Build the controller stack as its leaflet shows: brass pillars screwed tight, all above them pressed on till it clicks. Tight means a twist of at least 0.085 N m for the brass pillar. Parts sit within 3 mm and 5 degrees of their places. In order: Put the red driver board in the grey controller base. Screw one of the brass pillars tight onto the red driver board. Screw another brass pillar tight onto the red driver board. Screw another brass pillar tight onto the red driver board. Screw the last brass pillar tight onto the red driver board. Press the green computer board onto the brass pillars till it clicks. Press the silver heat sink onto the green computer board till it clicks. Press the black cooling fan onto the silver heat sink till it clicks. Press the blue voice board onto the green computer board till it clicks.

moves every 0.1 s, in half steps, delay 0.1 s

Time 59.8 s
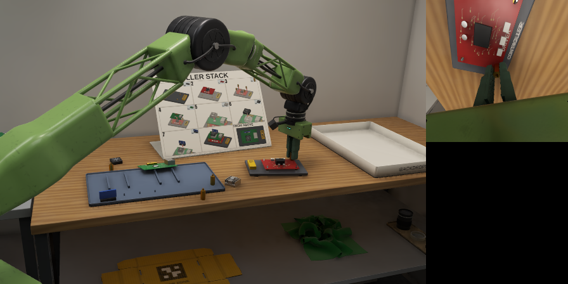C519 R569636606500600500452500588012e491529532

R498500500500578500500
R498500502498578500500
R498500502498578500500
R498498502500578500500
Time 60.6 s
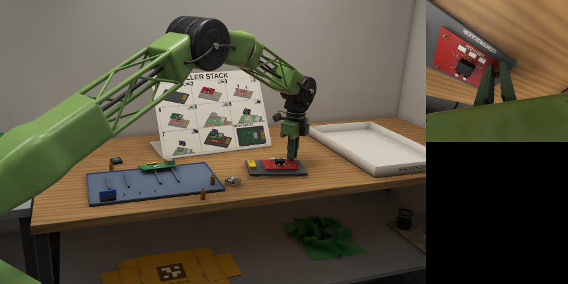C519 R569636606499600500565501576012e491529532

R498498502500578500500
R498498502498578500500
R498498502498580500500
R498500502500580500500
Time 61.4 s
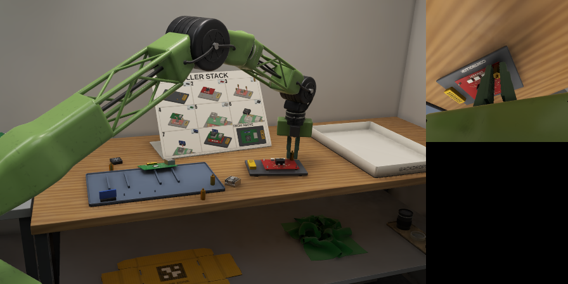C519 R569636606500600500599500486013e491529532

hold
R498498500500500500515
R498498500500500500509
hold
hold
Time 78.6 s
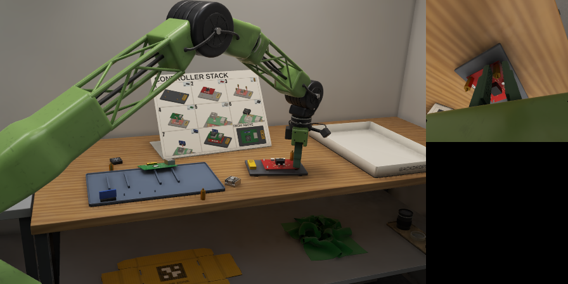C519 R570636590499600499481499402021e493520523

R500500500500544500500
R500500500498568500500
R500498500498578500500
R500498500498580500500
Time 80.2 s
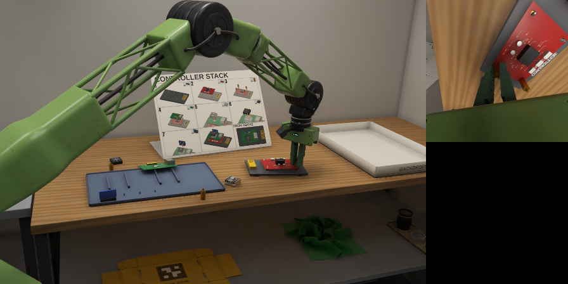C519 R570636590499600499429500570012e493520523

R500498500498580500500
R500498500498580500500
R500498500498580500500
R500498500498580500500
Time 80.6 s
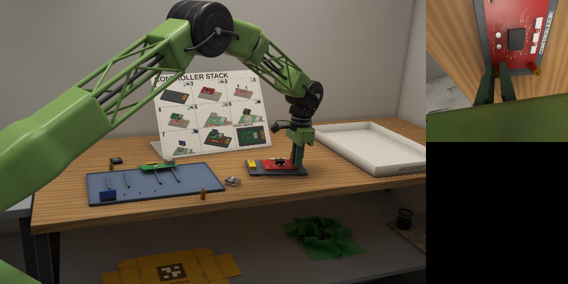C519 R570636590498600499483500599012e493520523

R500498500498580500500
R500498500498580500500
R500498498498578500500
R500498498498578500500
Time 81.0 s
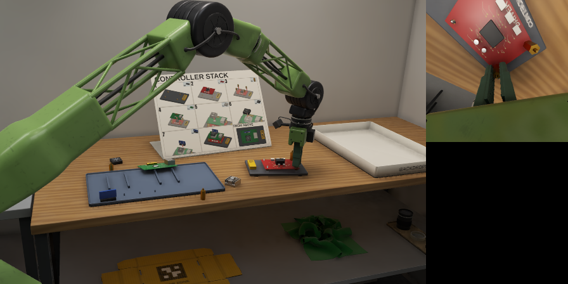C519 R570636590498600500543501590012e493520523

R500498498496580499500
R500498500496580499500
R500498500498580500500
R500498500498580500500
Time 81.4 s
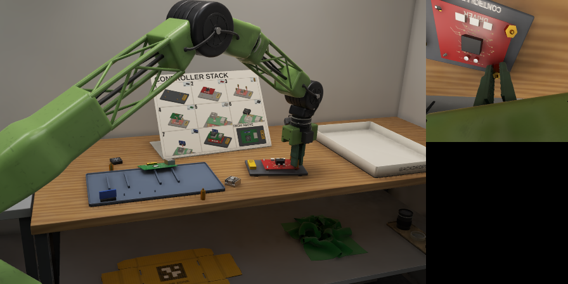C519 R570636590499600500587501549012e493520523

R500498498498580500500
R500498500498580500500
R500498500498580500500
R500498500498580500500
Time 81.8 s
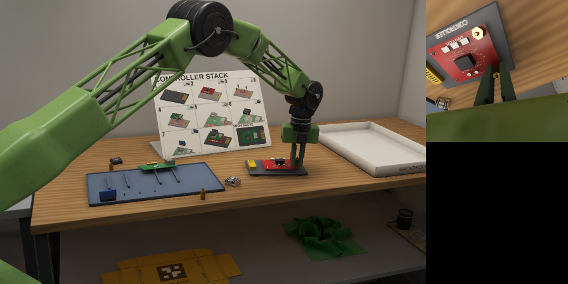C519 R570636590499600500599501489012e493520523

R500498500498580500500
R500498500498564500500
R500498500500532500500
hold
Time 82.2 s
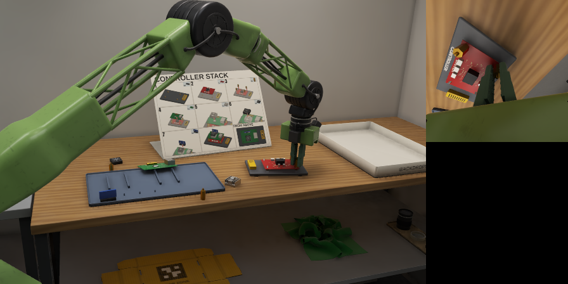C519 R570636590499600499578500437012e493520523

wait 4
R500496500
hold
hold
R500496500500494500514
R500496500500482500508
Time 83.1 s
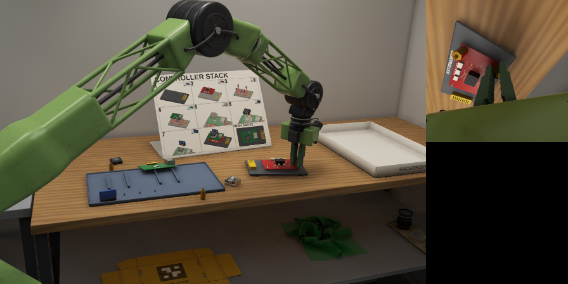C519 R570636590499600499576500435012e493520523

R500498500500456502500
R500502500502432502500
R500502500502422500500
R500498498502420500500
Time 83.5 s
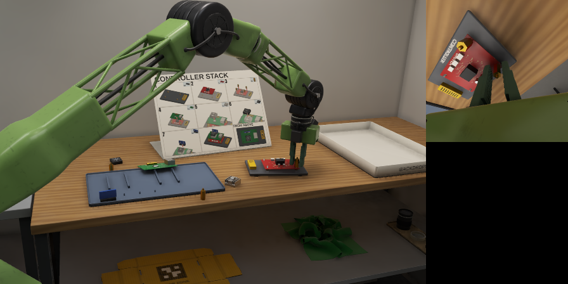C519 R570636590498600499592501462021e493520523

R500500500502420500500
R500502500500422500500
R500500500500422500500
R500500500502420500500
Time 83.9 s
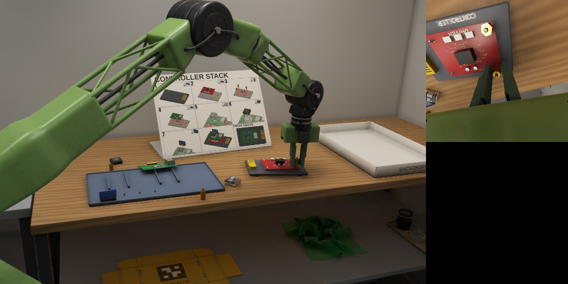C519 R570636589499600499598501522021e493520523

R500500500502420500500
R500500500500420500500
R500500500500420500500
R500498500502420502500
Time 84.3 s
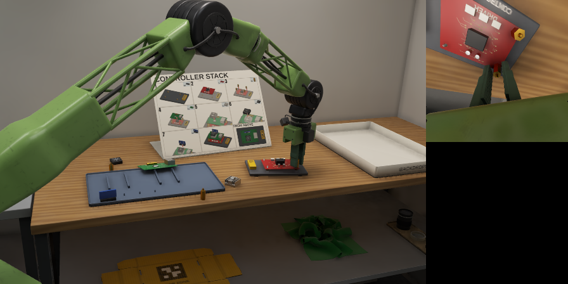C519 R570636590499600499567501574021e493520523

R500500500502420502500
R500502500502420500500
R500500500502420500500
R500498500500420500500
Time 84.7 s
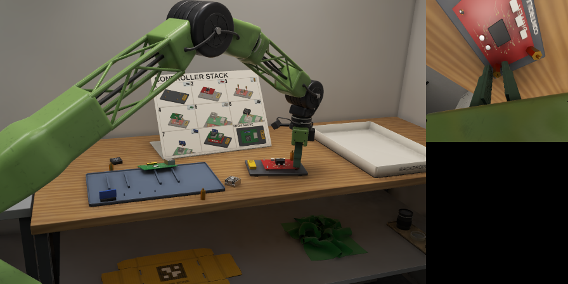C519 R570636590498600500511501599021e493520523

R500500500500422500500
R500500500502422500500
R500500500502420500500
R500500500500420500500
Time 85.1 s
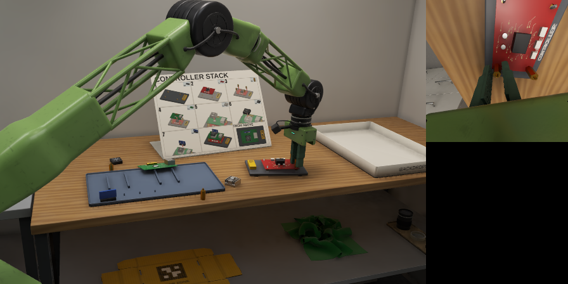C519 R570635590499600500452500588021e493519523

R500500500500420500500
R500500500502420500500
R500500500502420500500
R500500500500420500500
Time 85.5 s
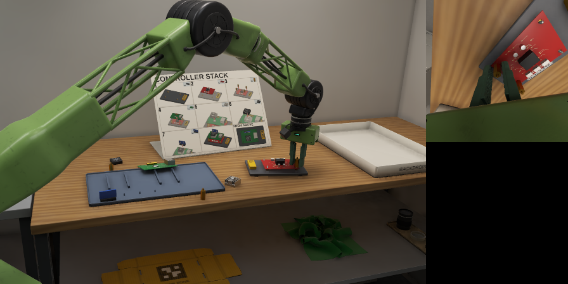C519 R570636590499600500410499544021e493519523

R500500500500420500500
R500500500502420502500
R500500500502422502500
R502502500500422500500
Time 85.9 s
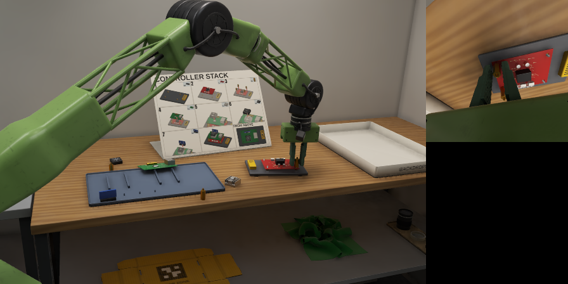C519 R570635590498600500401498483021e493520523

R500500500500420498500
R500498500502420500500
R500500500502420500500
R500502500502420500500
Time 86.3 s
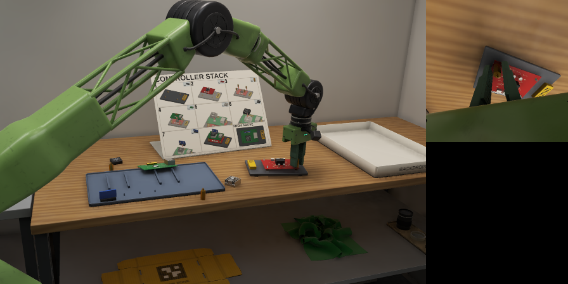C519 R570635590499600499429499430021e493520523

R500500500500420500500
R500498500500436500500
R500500500500468500500
hold
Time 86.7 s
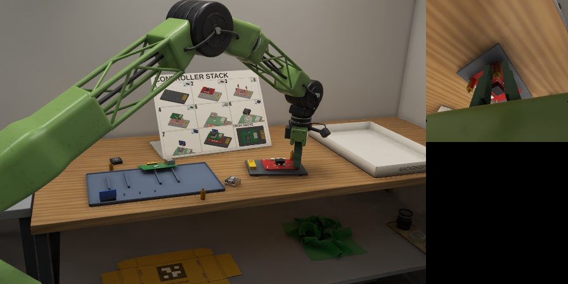C519 R570636590499600499478499402021e493520523

hold
hold
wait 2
R500502500
hold
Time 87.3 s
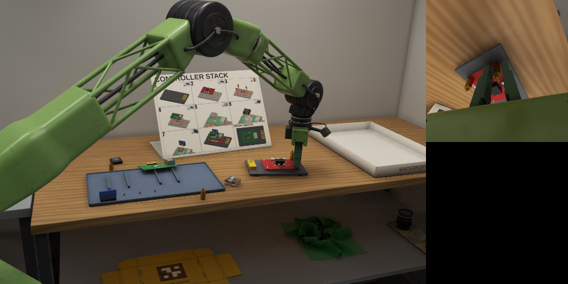C519 R570636590499600499481499402021e493520523

hold
hold
R500500500500506500486
R500500500500518500500
R500500500500544500500
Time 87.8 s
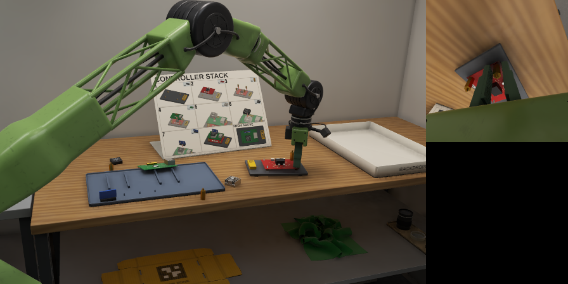C519 R570636590499600499480499402018e493520523

R500500500500568500500
R500500500500578500500
R500498500498578500500
R500498500498578500500
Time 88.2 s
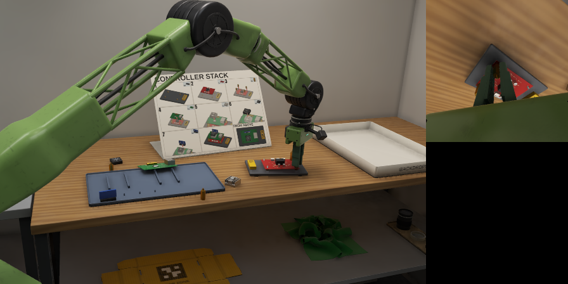C519 R570636590499600500439499421012e493520523

R500498500498580500500
R500498500498580500500
R500498500498580500500
R500498500498580500500
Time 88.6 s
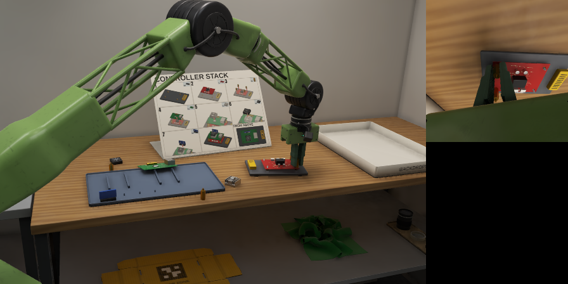C519 R570636589499600500404499471012e493519523

R500498500498580500500
R500498500498580502500
R500498500498580502500
R502498500498580500500
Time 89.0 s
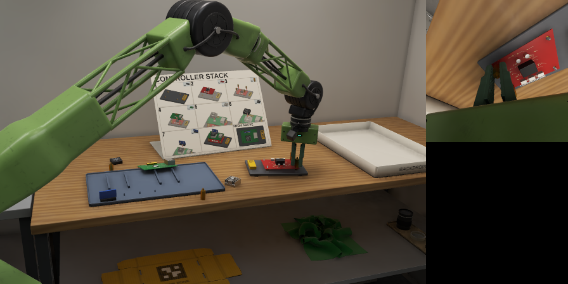C519 R570636589499600499405499532012e493520523

R502498500500578500500
R502498500500578500500
R502498500498580500500
R502498500498580500500
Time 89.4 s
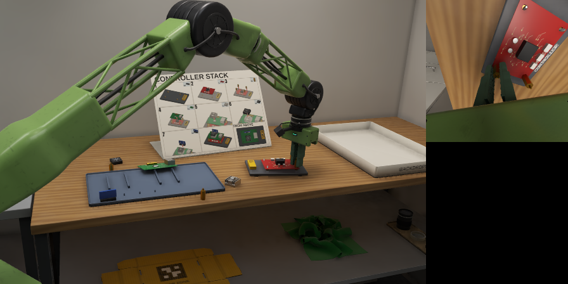C519 R570636590498600499440499580012e493520523

R502498500498580498500
R502498500498580498500
R502498500498580500500
R502498498498580500500
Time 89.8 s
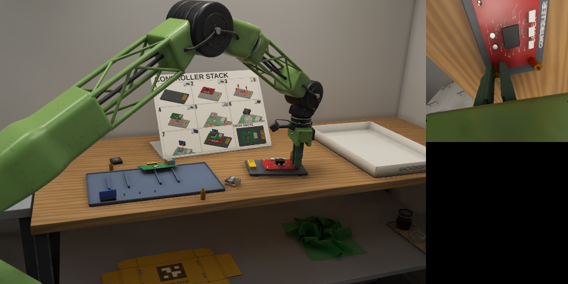C519 R570636590498600499498501600012e493520523

R502498498498580498500
R502498498498580498500
R502498498498580500500
R502498498498578500500
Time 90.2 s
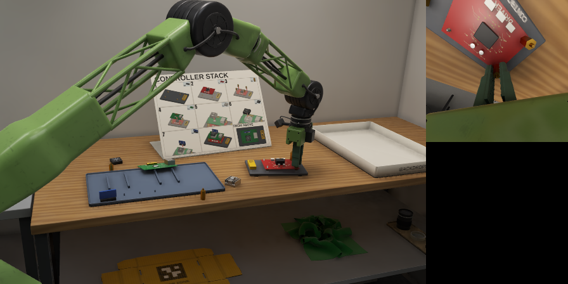C519 R570636590499600500556501583012e493520523

R502498498498578500500
R500498498498580500500
R500498498498580500500
R500498498496580499500
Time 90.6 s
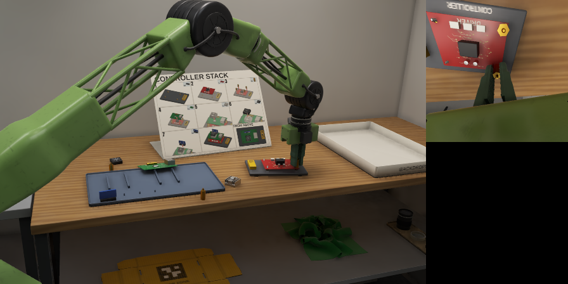C519 R570636590499600500594501535012e493519523

R500498498496580501500
R500498498498580502500
R500498498500580500500
R500498498498580500500
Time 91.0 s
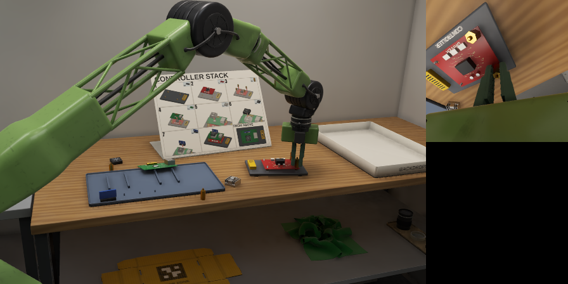C519 R570636590499600499597501475012e493520523

R500498498498564500500
R500498498500532500500
hold
hold
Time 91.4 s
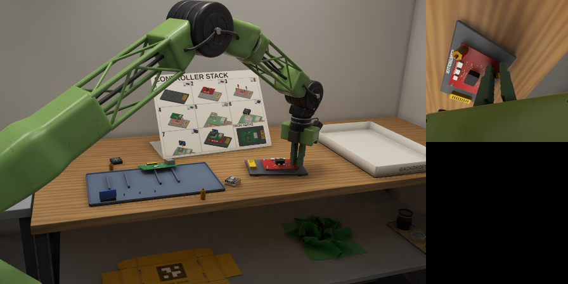C519 R570636590499600500576501435012e493520523

R500498498500492500515
R500498498500480500508
R500498500500456500500
R500500502502432500500
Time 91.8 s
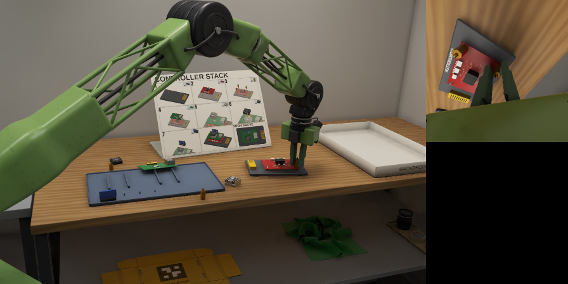C519 R570636589499600499580501440020e493520523

R500502500502422500500
R500500498500420500500
R500500500500420500500
R500500502502420502500
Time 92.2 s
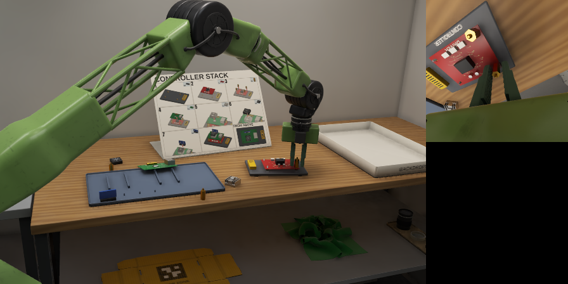C519 R570636589499600499600501492021e493520523

R500500500502420502500
R500502500502420500500
R500500500502420500500
R500500500500420500500
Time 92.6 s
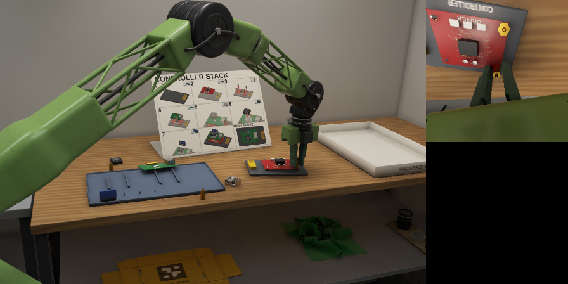C519 R570636590498600500586502551021e493520523

R500500500500420500500
R500498500502420500500
R500500500502422500500
R500500500500422500500
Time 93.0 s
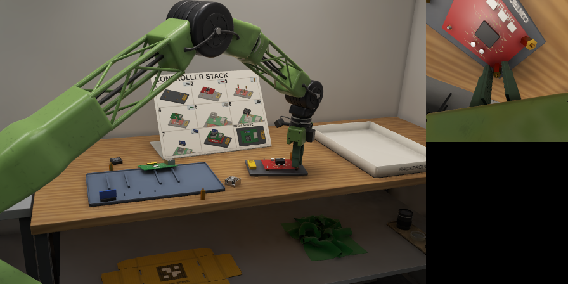C519 R570636590499600499540501592021e493520523

R500500500500420500500
R500500500502420500500
R500500500502420502500
R500500500500420502500
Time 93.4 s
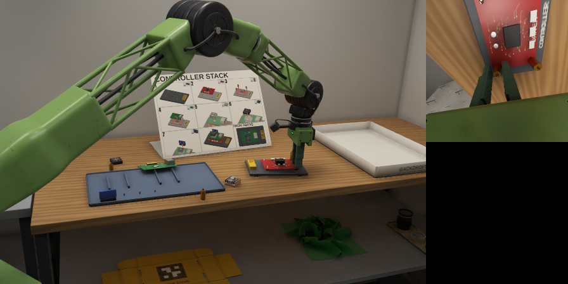C519 R570636590499600500480500598021e493519523

R500500500500420500500
R500500500502420500500
R500500500502420500500
R500500500502422500500
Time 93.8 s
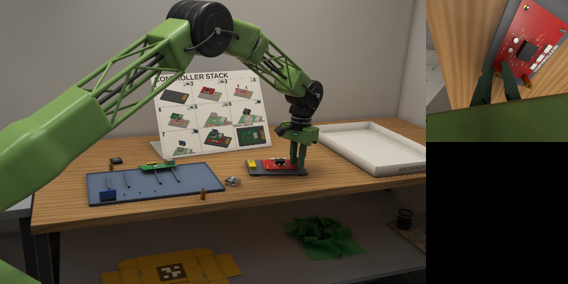C519 R570636590499600499427499568021e493520523

R500500500502422500500
R500500500500420500500
R500500500500420500500
R500500500502420500500
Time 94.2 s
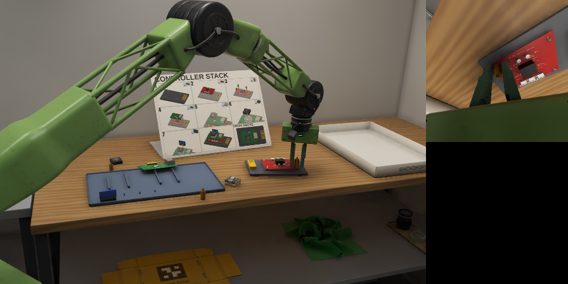C519 R570636589499600499401499514021e493520523

R500500500502420500500
R500500500500420500500
R500500500500420500500
R500500500502420500500
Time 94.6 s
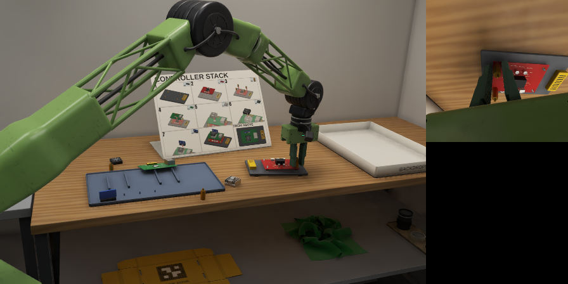C519 R570636590499600499411499454021e493520523

R500500500502420500500
R500500500500420500500
R500500500500422500500
R500500500502436500500
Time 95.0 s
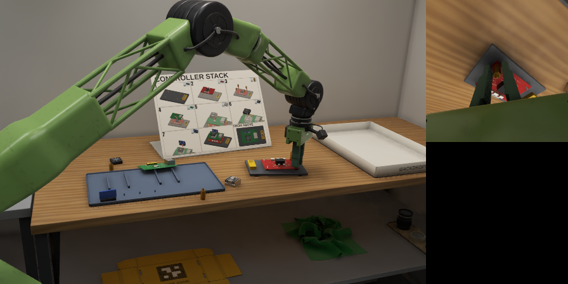C519 R570636590499600499454499411021e493520523

R500500500500468500500
hold
R500500500500500500500
hold
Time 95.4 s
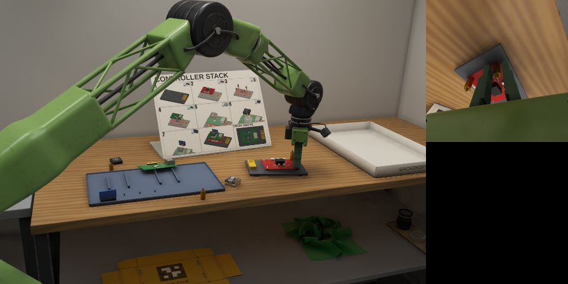C519 R570636590499600499482499402021e493520523

R500500500
R500500500500504500486
R500500500500510500500
R500500500500526500500
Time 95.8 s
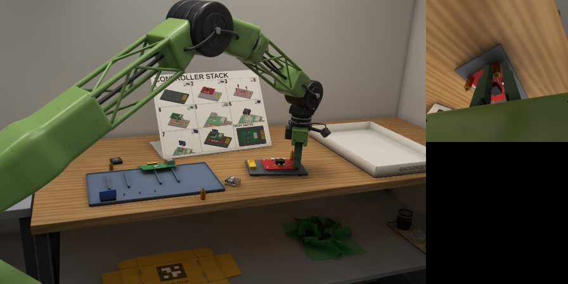C519 R570636589499600499481499402017e493520523

R500500500500554500500
R500500500498574500500
R500500500498578500500
R500500500498580500500
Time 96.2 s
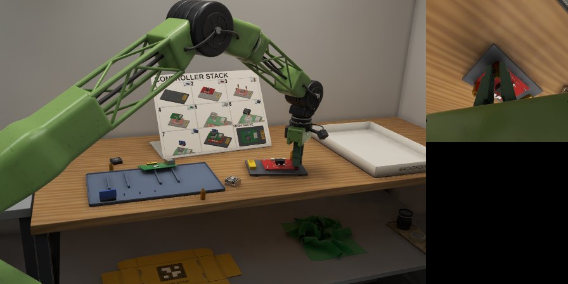C519 R570636589499600499447499415012e493520523

R500500500498580500500
R500500500498580500500
R500500500498580500500
R500500500498580500500
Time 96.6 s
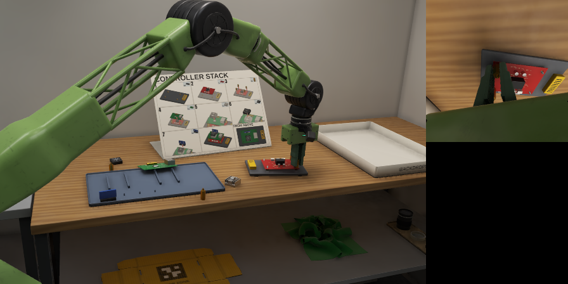C519 R570636589499600500408499462012e493519523

R500500502498580500500
R500500502498580500500
R502500502500580500500
R502500500500578500500
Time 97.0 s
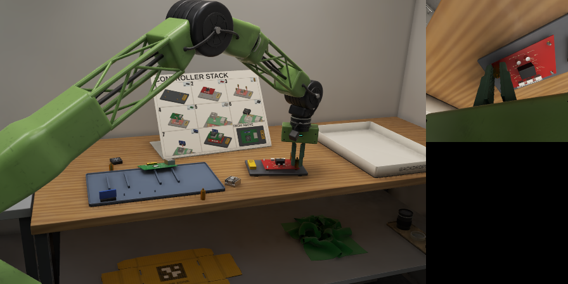C519 R570636589499600499403499523012e493519523

R502500500500578500500
R502500500498580500500
R502500500498580500500
R502500502500580500500
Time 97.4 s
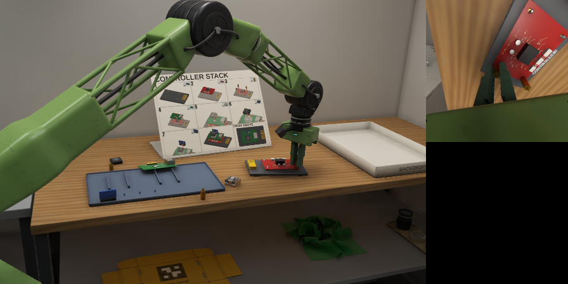C519 R570636589499600499433500574012e493520523

R502500500500580500500
R502500500498580500500
R502500500498580500500
R502500500498580500500
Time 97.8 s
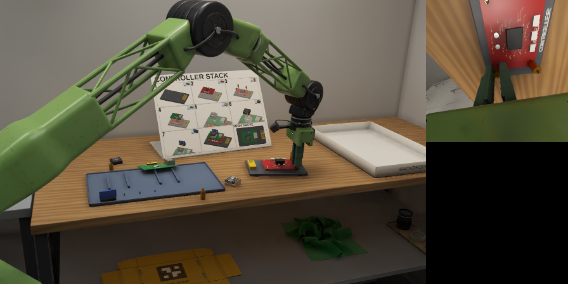C519 R570636590498600500489500599012e493520523

R502500500498580500500
R502500498498580500500
R502500498498580500500
R502500498496580499500
